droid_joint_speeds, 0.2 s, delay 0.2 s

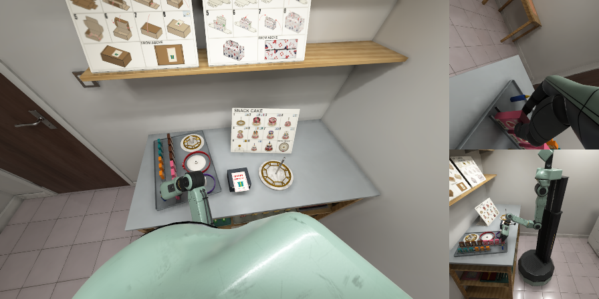R joints 27 -5 122 37 -92 -91, 495 -73 878, 39 -19 -90, 43 90 -1, 4, tips 19 39 148, 21 71 150, 8 53 86, -14 49 76. Torso joints 668. Base. Head -43 52. Camera 85 -51 1641, 45 -42 -79, -68 -73 0

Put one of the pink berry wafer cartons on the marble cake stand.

[0.29, 0.13, 0.30, -0.10, -0.22, 0.48, 1.00, 0.000, 0.000, 0.000, 0.000, 0.000, 0.000, 0.000, 0.000, -0.006, 0.000, 0.005, -0.005, 0.000, 0.000, 0.000, 0.00, 0.00, 0.00]
